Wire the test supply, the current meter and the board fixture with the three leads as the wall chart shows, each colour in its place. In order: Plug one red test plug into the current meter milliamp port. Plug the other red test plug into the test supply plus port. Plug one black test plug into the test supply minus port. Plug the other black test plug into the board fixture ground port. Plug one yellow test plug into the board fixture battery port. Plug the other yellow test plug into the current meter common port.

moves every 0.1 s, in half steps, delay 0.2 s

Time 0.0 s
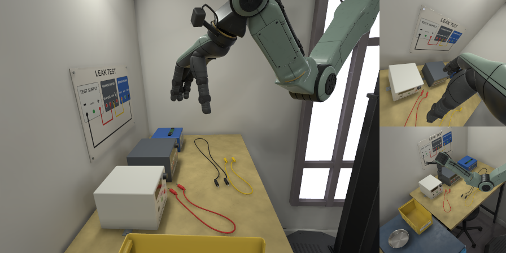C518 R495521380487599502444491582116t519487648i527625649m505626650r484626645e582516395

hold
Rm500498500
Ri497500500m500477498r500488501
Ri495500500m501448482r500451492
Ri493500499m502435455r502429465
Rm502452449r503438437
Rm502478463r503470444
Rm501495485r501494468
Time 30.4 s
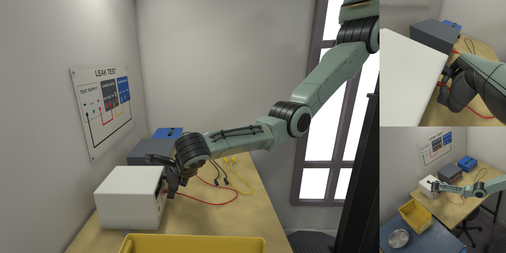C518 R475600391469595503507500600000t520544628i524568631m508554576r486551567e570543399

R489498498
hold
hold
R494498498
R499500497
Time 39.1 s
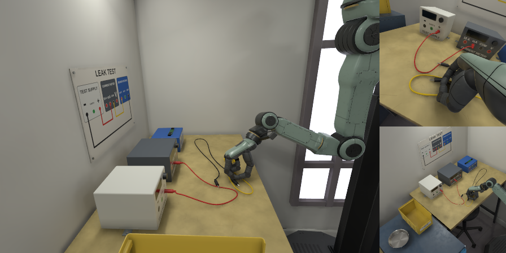C518 R538609419498594466400499503000t522545627i526561629m508555575r486552566e650586437

Rt500490501i498516501m500499513r501495510
Ri498513500m500500511r500498509
R500500500i498509500r500500506
R502498501t500499500
R501494503
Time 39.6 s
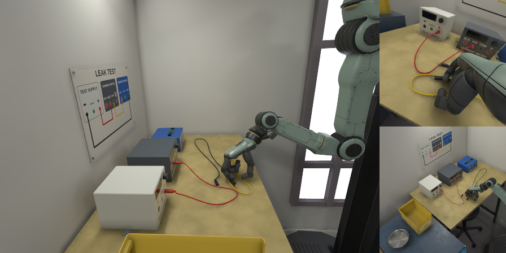C518 R537609419498594466400499503012t522534628i524578630m508552589r487548577e650586437

R501486506498506499500t500501500i500499500r500500501
R507470514497516498500i500497500
R511464520496522499500
R512474515497520501500i500498500
R509488508498514499500
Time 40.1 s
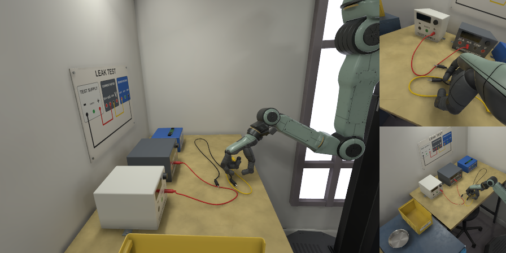C518 R538604421495593465401499511012t522535628i523579630m508553590r487548580e650586437

R502496504
hold
hold
hold
R491502492500490500500
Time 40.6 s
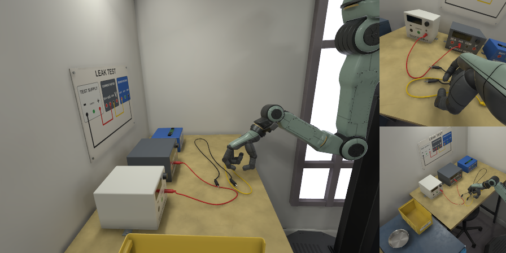C518 R540602423493593464402500520011t522535628i523578630m508553590r487548580e652586437

R481506482500480500500
R472512474500472500500
R469518471500468500500
R475524476500468500500
R482530483500474500500
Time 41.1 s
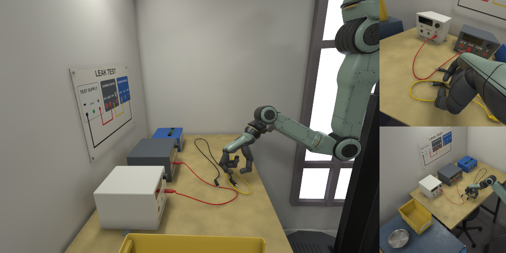C518 R535604418499593464400500503011t522535628i523578630m508553590r487548580e646586437

R491526492499486502500
R499518497
R506508502500500500500
R509502504
R511500505
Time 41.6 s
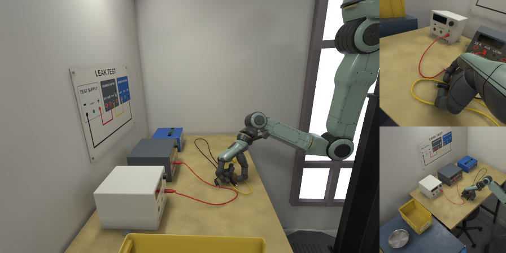C518 R533610415504593464401500487011t522535628i523578630m508553590r487548580e641586438

R514502505
R512502503
R509502504
R506506502
R502508501
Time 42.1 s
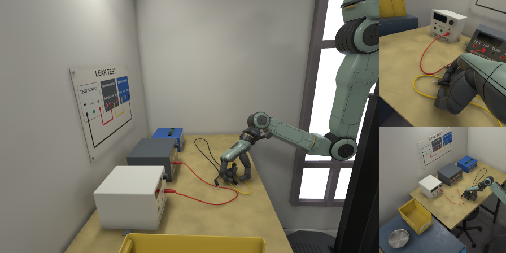C518 R536610416504593464401500487011t522535628i523578630m508553590r487548580e644586438

R500506500
Rt500499500
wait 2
Rt500502500i500497500
Rt500504501i500496501
hold
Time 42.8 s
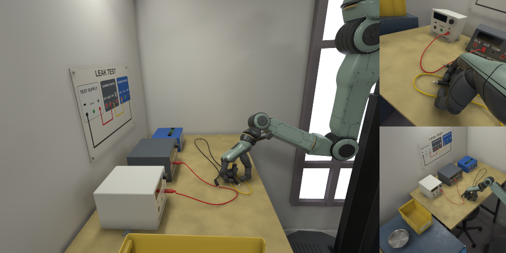C518 R536611416504593464401499487012t522535628i523578630m508553590r487548580e644586438

Rt500504500i501495500
Ri501494500
hold
Rt500502500i501495500
Rt499502500i500494500
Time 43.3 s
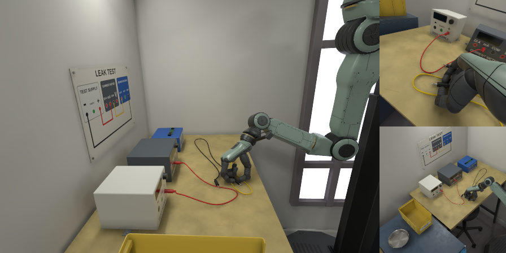C518 R536611417504593464401499487005t523539629i524571631m508553590r487548580e644586438

Rt499503500
Rt500499500i500499500
Rt500507497i501493496m500500498r500500498
Rt501513494i502487493m500499496r500500496
R503504499t502518491i504483490
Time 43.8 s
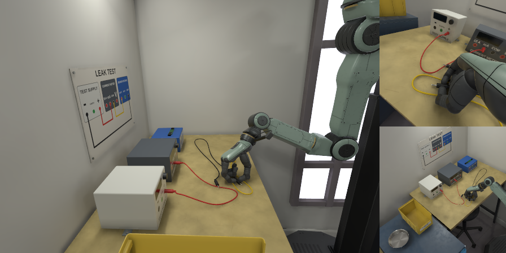C518 R536611416504593464401499487002t522539629i524568631m508553590r487548580e644586438

Ri503485491m500500496r500500496
R501500498i503485491m500500496r500500497
R499494497m500500496r500500497
R494482491498506499500t501517492i503484491m500500496r500501497
R485468483499516497500m500500496r500501497
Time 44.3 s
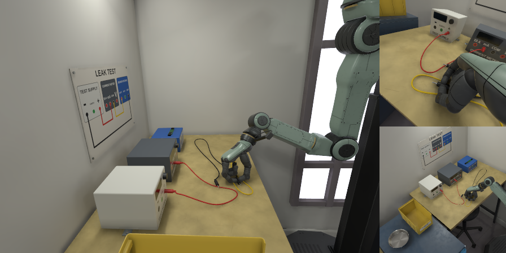C518 R536611416504593464401500487000t524542628i526566630m508552584r487548574e644586438

R476462472501528496500
R465464459502538494500t501517491m500500496r500501497
R459472453503546492500
R458478452500548493500
R459482453499548494500m500502499r500501498
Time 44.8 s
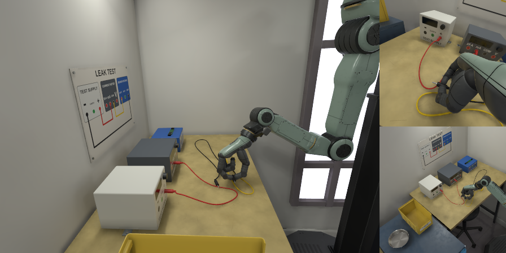C518 R530602409499593464401504512000t523542629i525566631m508552578r487550570e639586437

R461486454499550494500
R463488455497550493500
R461492454497550493500
R460492456497550493500
R462494457497550493500
